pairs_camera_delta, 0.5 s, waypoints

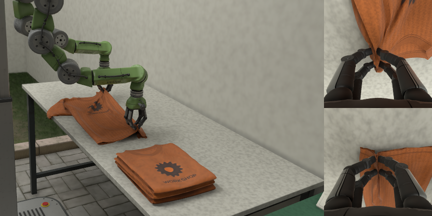R -130 83 1848, -8 94 34, -88 9 -46, 1, tips 19 -11 146, 18 6 147, -18 8 147, -18 -8 147. L -351 -107 2333, -7 94 34, -97 1 -24, 1, tips 18 1 146, 18 -16 146, -18 -10 148, -18 6 148. Base. Camera 775, 8 -94 -34

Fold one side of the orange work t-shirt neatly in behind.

R: position x=+2 y=-67 z=-26 rotation rx=+0.8 ry=-0.4 rz=-1.7 grip=-1 thumb thumb_x=+0 thumb_y=+25 thumb_z=-14 index index_x=+0 index_y=-37 index_z=-26 middle middle_x=+0 middle_y=-37 middle_z=-25 ring ring_x=+0 ring_y=+38 ring_z=-25 | L: position x=-15 y=-63 z=-20 rotation rx=+1.4 ry=-6.6 rz=-4.0 grip=-1 thumb thumb_x=+0 thumb_y=-25 thumb_z=-17 index index_x=+0 index_y=+37 index_z=-21 middle middle_x=+0 middle_y=+39 middle_z=-27 ring ring_x=+0 ring_y=-39 ring_z=-28 | base forward=+0 left=+0 turn_left=+0.0
